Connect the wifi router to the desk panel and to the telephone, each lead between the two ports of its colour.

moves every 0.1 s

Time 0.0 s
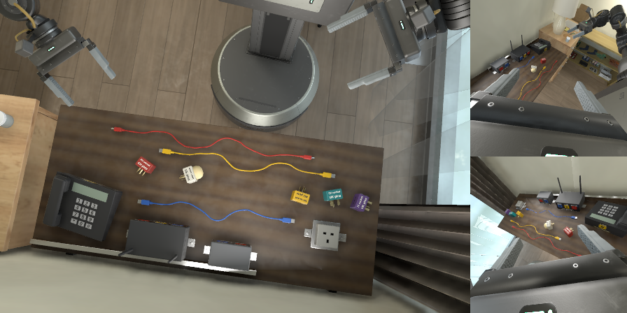C582 R417697323549556433414521454110e377686425 L549663327415547476472499596110e660659325

hold
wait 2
Re500497503
R500500498500501500460
R499498489499504500460
R498498477499508499460
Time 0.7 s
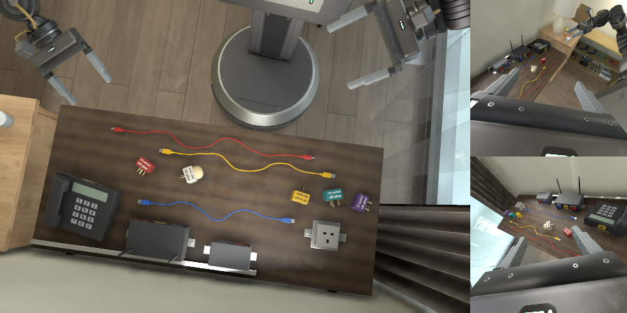C582 R417697321547556432413520456082e377685425 L549663327415547476472499596110e660660325

R496498462498513498460
R495499452498516498460e502496469
R495500448498518497460e503495466
R495500449498520497473
R495503451498521496500
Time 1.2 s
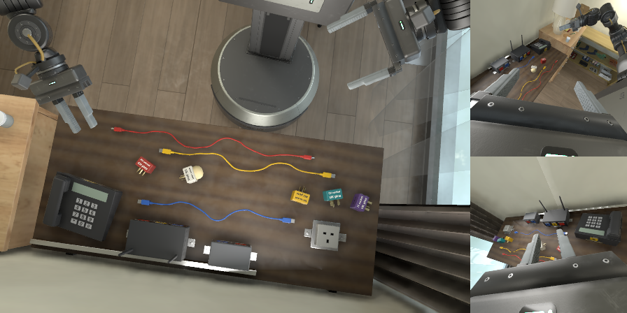C582 R414696298529552420405524481028e378683408 L549663327415547476472499596110e660659325

R496505452499520496500
R496509455500520496500
R497512457500520496500
R497514461501520496500
R498516464501520495500
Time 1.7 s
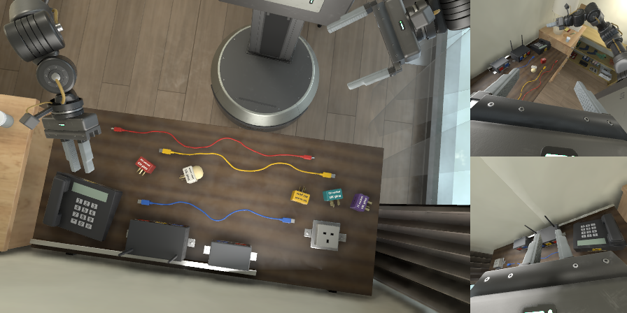C582 R412701275503551414406531515028e383684387 L549663327415547476472499596110e660659325

R499519466502520495500
R500523468503520496500
R501525471504520496500
R503528474504520496500e527498460
R504530477505520496500e531500460
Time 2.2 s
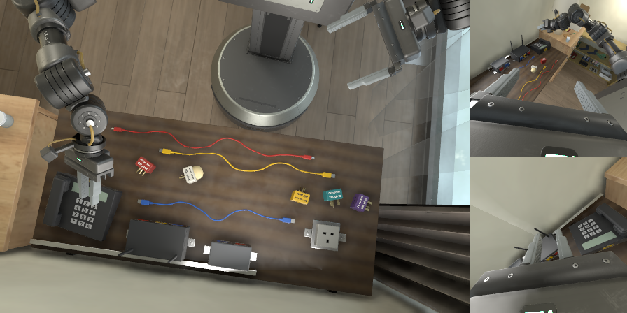C582 R412713259479556420420536547028e395684366 L549663327415547476472499596110e660659325

R506532480506519496500e534500461
R507535484507519496500e537502462
R509535486506519497500e540502462
R511538490507519497500e543508463
R514538495508518498500
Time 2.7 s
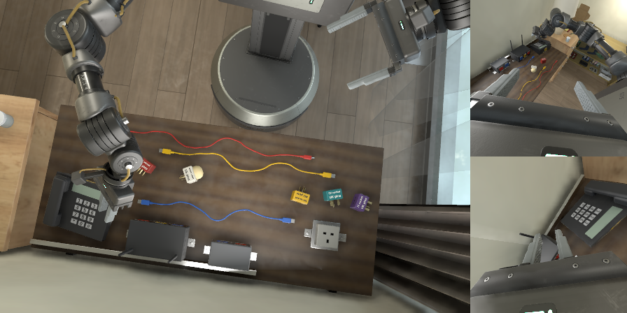C582 R416731250458566438443534575028e414686347 L549663327415547476472499596110e660660325

R521542505509518498500
R527546515509517498500
R529546518510517499500e552514476
R527543517511517500500e560504476
R522537513510516500500e563503480
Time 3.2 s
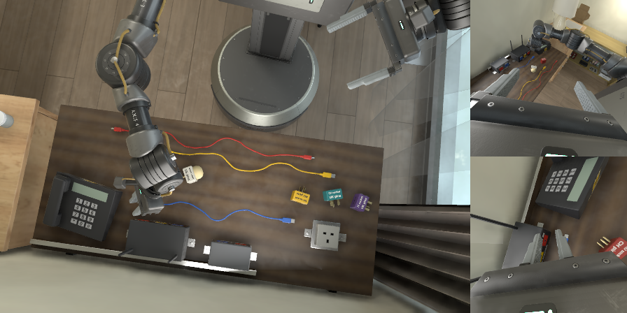C582 R427752255446576462468523592028e440692332 L549663327415547476472499596110e660659325

R518531509509514500500e567509485
R512523505508511500500e565514489
R506511501505507501500
R501508502503504501500
R502507497500501500500e516507500
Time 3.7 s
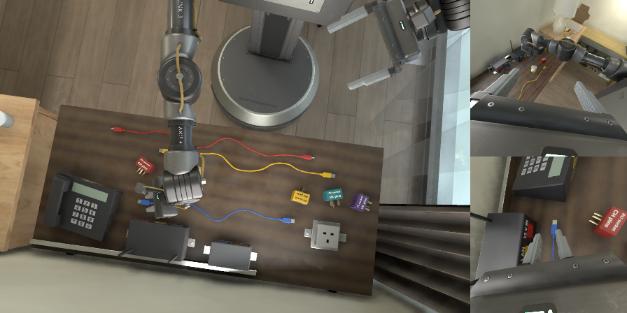C582 R434765258440579484487510599028e469698327 L550663327415547476472499596110e660659325

R502506496500502500500e498504500
R498507502503505501500e492503500
R498509505505505501500e494505501
R500507503504504500500e497504501
R500508500503504501500e499507500
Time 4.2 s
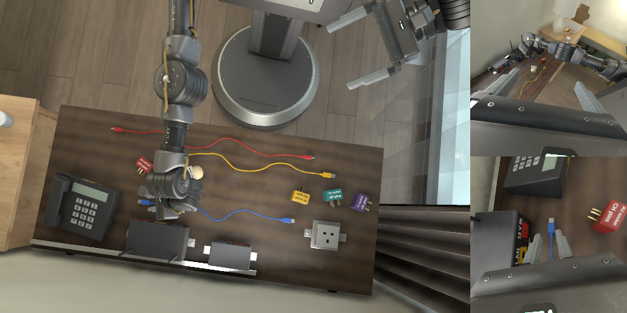C582 R435769259440579492493505600028e468700328 L549663327415547476472499596110e660659325

R498509499503504501500e498509501
R497509501504504501500e496511501
R497504501502503500500e495507501
Re496504501
R499500500
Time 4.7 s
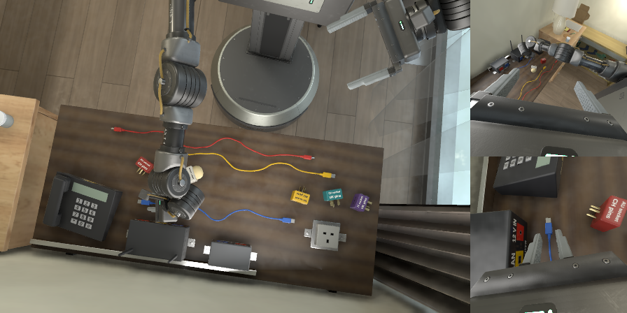C582 R434772259439579499499500600028e467703328 L549663327415547476472499596110e660660325

R500500500
hold
hold
R499500500
R497501500e495504501
R495502500501501500500e492508502
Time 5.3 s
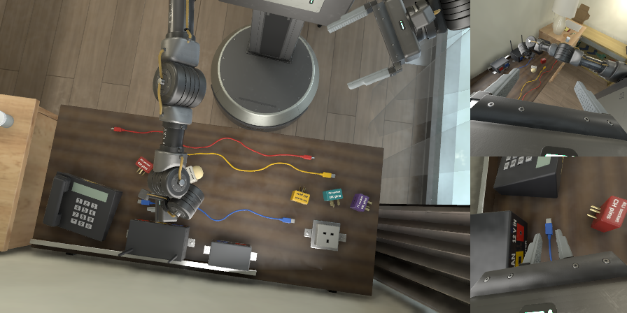C582 R433772259439579499499500600028e466704328 L550663327415547476472499596110e660660325

R494503500e491509502
R494503499500501500500e493508502
R494503500e494507502
R495502500500501501500e495506501
R495503500e495508502
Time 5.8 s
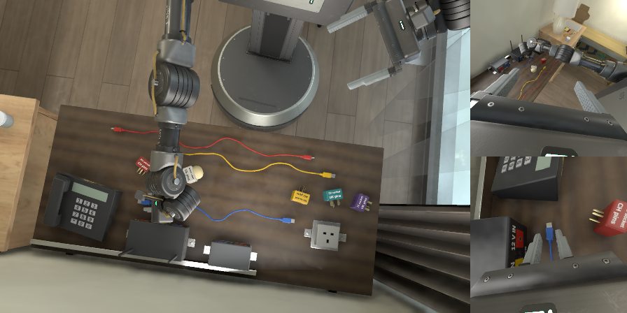C582 R430773259438579501501500600028e462708329 L550663327415547476472499596110e660660325

R496504500500501500500e494508502
R496504500e493508502
R496504500e494507502
R496505500e495507502
R498505500e497507502
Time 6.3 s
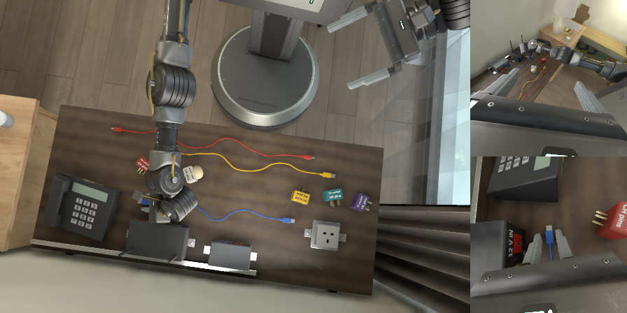C582 R428776259438579501502499600028e459712330 L549663327415547476472499596110e660659325

R499505500e500505501
R499505500
R500505500
R501505500
R500505500
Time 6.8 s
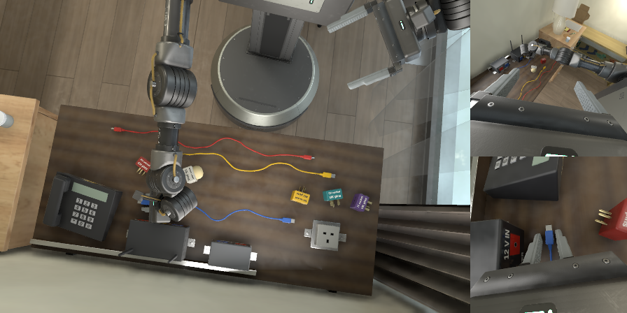C582 R428778259438578501502500600028e460714331 L550663327415547476472499596110e660660325

R500500500
hold
hold
hold
hold
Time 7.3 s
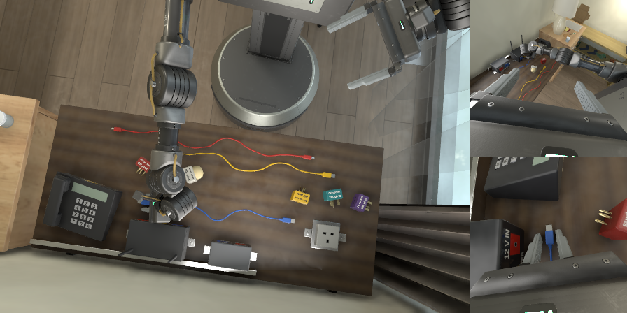C582 R428778259438579501502500600028e460714331 L550663327415547476472499596110e660660325

hold
R501499501500500500472
R501498502499500500500
R501492502
R501485501500498500500
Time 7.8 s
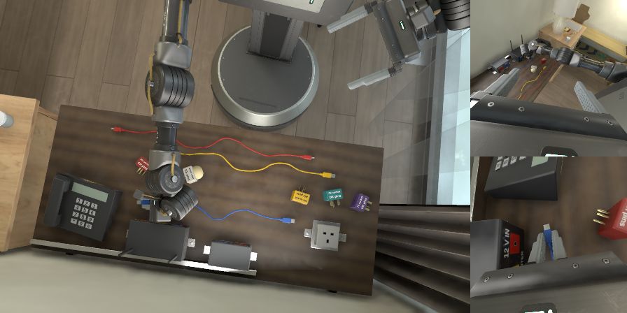C582 R428777259438579501501500600015e458714331 L550663327415547476472499596110e660660325

R503482499500491499500
R505484499500485499500
R506486499500482500500
R507486500501481500500
R509487500501480500500
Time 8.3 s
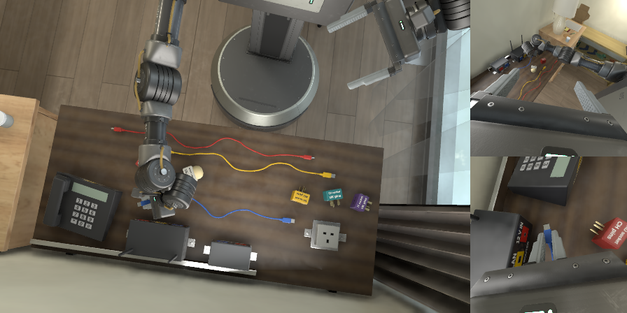C582 R431768259440579485476500597014e449717334 L549663327415547476472499596110e660660325

R512488500500480500500e490521509
R513489500500480500500e493527511
R514492500500481500500e498528512
R515493500500481500500e500525511
R517495500500480500500e502524511
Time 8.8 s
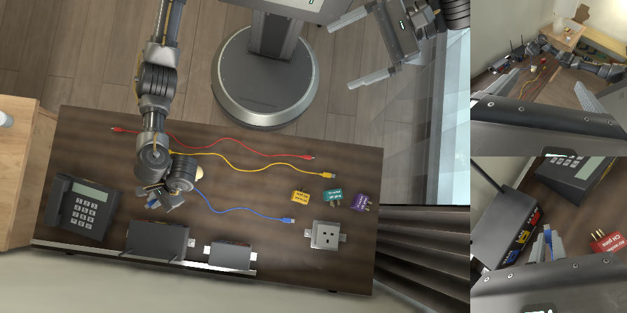C582 R438763258450579465444501583014e447730339 L549663327415547476472499596110e660660325

R518496500500480500500e502522511
R518497500500480500500e502521511
R518499499500480500500e500518510
R518501499500481500500e499516510
R518503498500481500500e497514510
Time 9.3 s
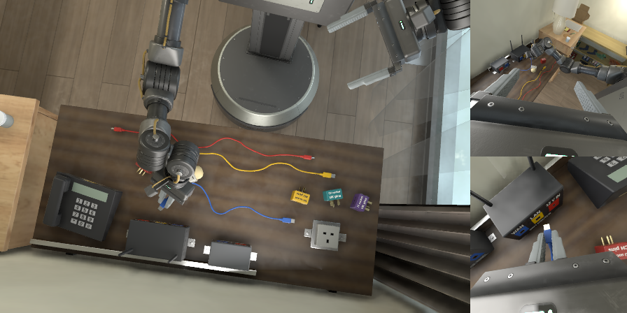C582 R447762258465579450418500558014e447740344 L549663327415547476472499596110e660660325

R518504497500480500500e495513510
R517507497500480500500e493512509
R515509496500480500500e492509509
R513510494500481500500e487504507
R510510493499483499500e484499505
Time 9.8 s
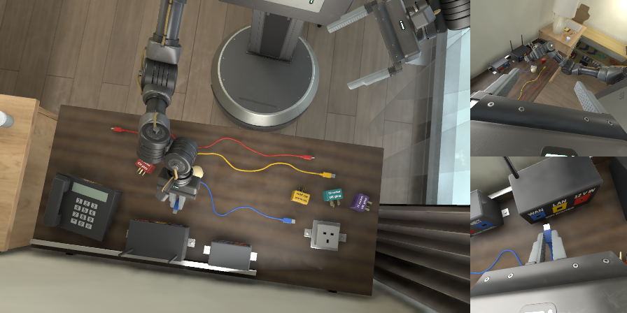C582 R456766256484579441403500525014e444744349 L549663327415547476472499596110e660659325

R506511492499488499500e485498503
R503511492500493500500
R501507494
R501503497
R500501500
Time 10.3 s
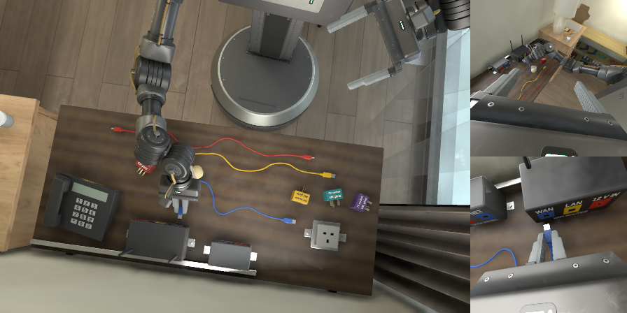C582 R458770252491579439401500514014e440743349 L550663327415547476472499596110e660660325

hold
hold
hold
hold
R498500495
R496500490500501499500
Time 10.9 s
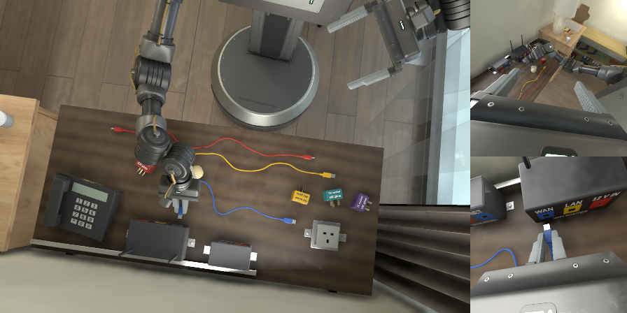C582 R457770252491579439401500514014e439743349 L550663327415547476472499596110e660660325

R496500489
R498500492
R499499492
R499499492
R499499491499500500500
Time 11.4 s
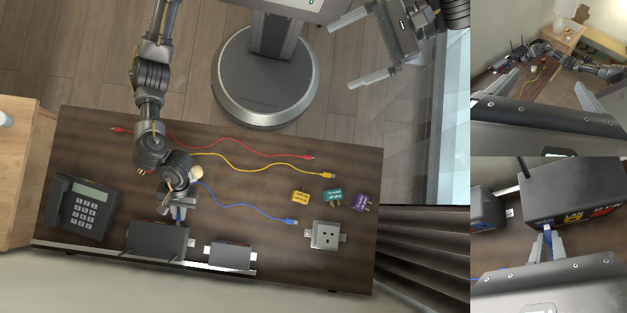C582 R456770247492579439401501515014e439739347 L549663327415547476472499596110e660660325

R498500489
R498500488498500500500
R498499487497500501500
R498499489
hold
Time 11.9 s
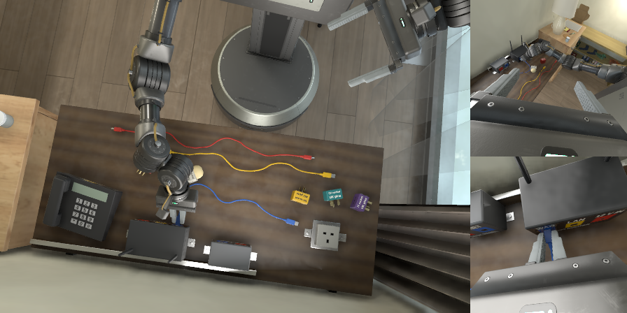C582 R456770245491579439401500514014e439737345 L550663328415546476472499596110e660660325

hold
R498500494498500500500
R499500497499500499500
R499500499
R500500501
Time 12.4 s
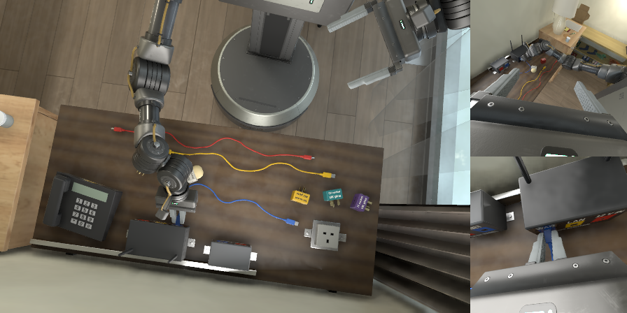C582 R456770245492579440401501514014e439737345 L550663327415547476472499596110e660660325

R500500501
hold
R500500501
hold
hold
R500500501500500500512 L496499497500500504460e504504502
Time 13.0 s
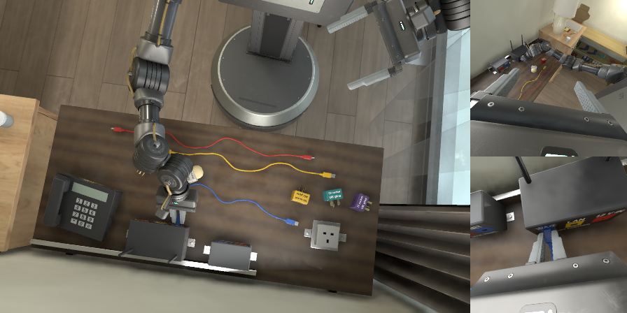C582 R456770245492579439401501514014e439738346 L550663327415547476472499596110e660660325

L492498492501500508460e508508504
L489498486502500512460e513511509
L486498481503499516460e514514509
L486498478504497519460e511518505
R500498501 L486498476505496520460e506521498
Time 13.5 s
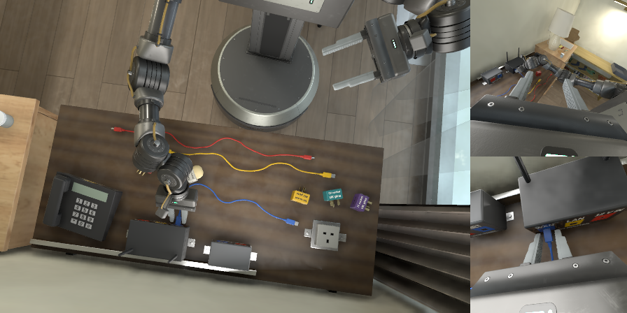C582 R456770245492579439401501514026e439738346 L543662320407527476472488595053e665666328

R500493505 L487499474505496520473
R499486509 L487500473505495519500
R496477514e504503500 L488501472506493518500
R492470516e507500497 L490502473507493517500
R488473513e506495495 L493503478506494513500
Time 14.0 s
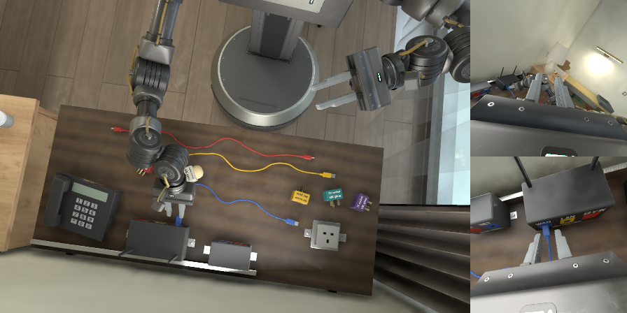C582 R454762250492579439401501514026e440739346 L537662306405499468470468590026e663678322

R488479508 L495503484504495509500
R489482506e509496494 L496502487504496507500
R490481504500500501500e527505494 L496502488504496507500
R488481504e544512494 L496504485504495508500
R482479506e543505492 L496506478506492510500
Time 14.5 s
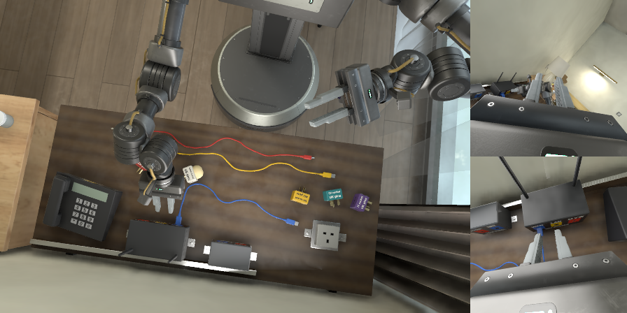C582 R448751254492578438401500514026e450739343 L534664298409489459468456584026e660686318

R477478507501501500500e532495491 L495509471509490512500
R480481504e517491493 L494511469510489513500
R485488503e508494496 L494514468511488512500
R493494501e503498498 L495516468511487511500
L496517469512487510500
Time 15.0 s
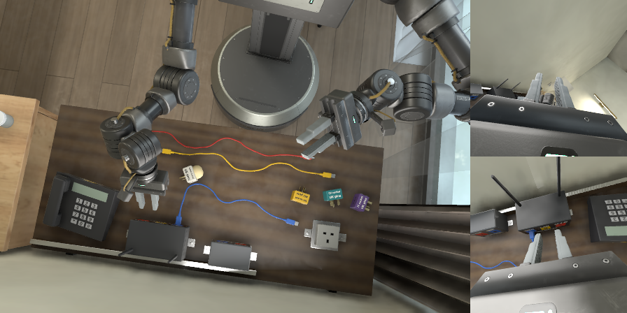C582 R440743256491579439401501515026e459737340 L531670282423481439464435567026e649699310

R500499500 L497520470513487509500
L497521470513487508500
L497523471513486506500
L498524471513486505500
L498526473513486505500
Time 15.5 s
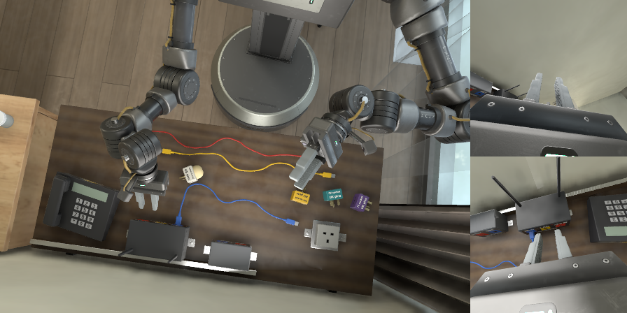C582 R440743256491579439401500515026e459737340 L530680267440488421461419543026e635711305

L498528474514486504500e472515492
L498529475514486503500e471516494
R500500500 L499528476514486502500e467528497
L499532479515486501500
L500532479515486500500
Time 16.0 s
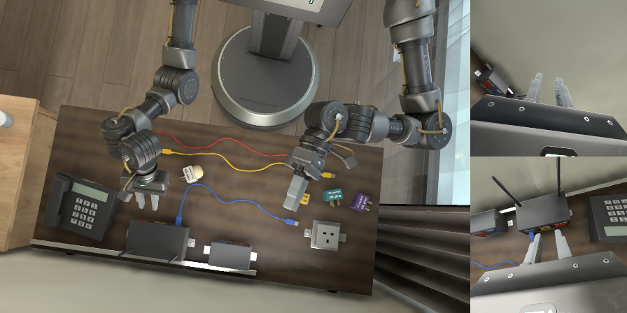C582 R440743256491579439401500515026e459737340 L528695254462507408459410510026e619725303

L500533482515486499500
L500533484515486498500
L500533486515487498500
L499534487516488497500
L500533488516488496500
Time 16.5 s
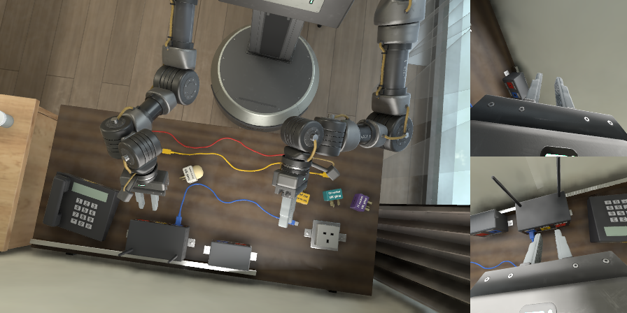C582 R440743256491579439401500515026e459737340 L528715244487536408458414472026e601735305

L500534490516488496500
L501534492515488495500
L501534495515488495500
L501536500515489494500
L502537505516490493500
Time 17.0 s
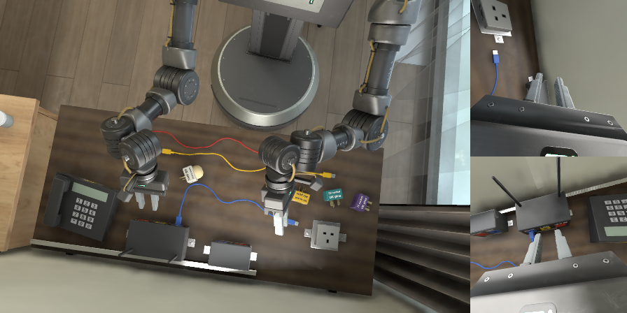C582 R440743256491579439401500515026e459737340 L528733241510561421459430441026e587737307

L503537507516490493500
L503535508516490493500
L502533508516490492500
L502531507516491491500
L502528505516491491500
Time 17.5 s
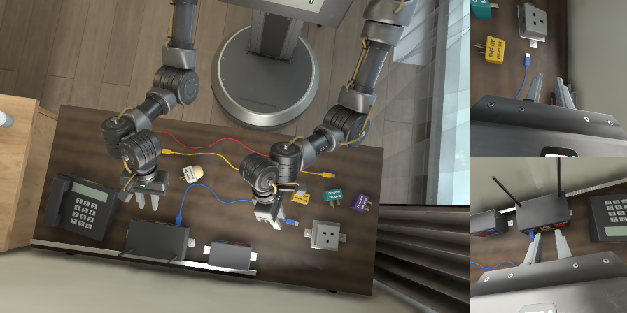C582 R440743256491579439401500515026e459737340 L530751244532577445463457418026e575738310

L503526503516491491500
L503524501515492491500
L504522500515493491500
L504520499515493490500
L505517499513494491500
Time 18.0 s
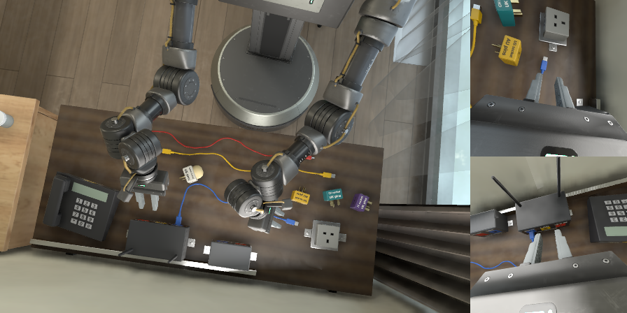C582 R440743256491579439401500515026e459737340 L532764245552581474472487405026e560729311

L505513500510496493500
L505508500507498496500
L504503500503499498500
L502501500
hold
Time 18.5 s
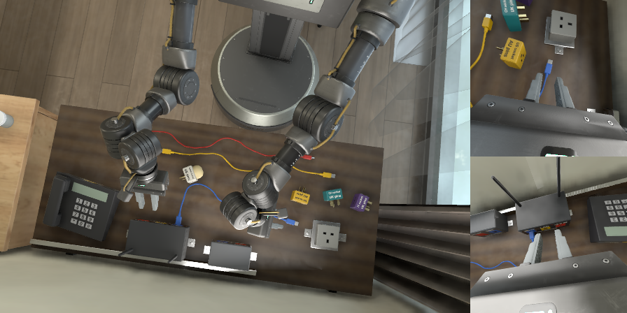C582 R440743256491579439401500515026e459737340 L533768245560579485475500403026e553721311

L500500500500500500500
L500500500
hold
hold
L504503500500501500500
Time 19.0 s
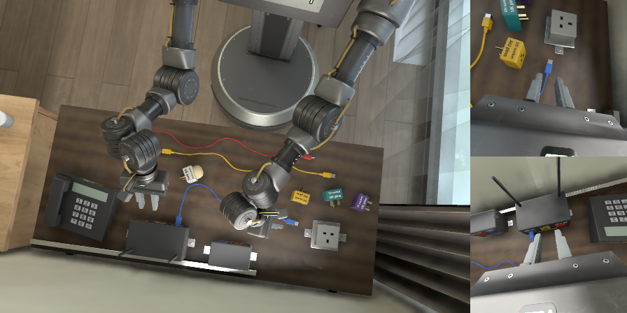C582 R440743256491579439401500515026e459737340 L533768245560579484475500403026e552720311

L508509499500503500500
L512513499501505500500
L513514499500505500500
L512513499500503500500
L509511498500502500500
